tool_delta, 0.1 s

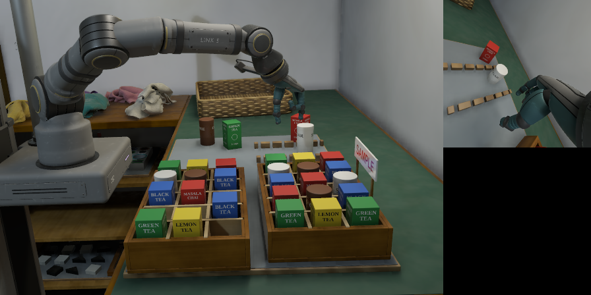R 152 275 1057, -1 100 0, 87 1 49, 36, tips 13 6 105, 13 73 105, 5 37 62. Base. Camera 415, -1 31 95, 100 4 0

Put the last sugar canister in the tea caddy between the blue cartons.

R538557511500500492501t500500500i500500500m500500499 B500500500
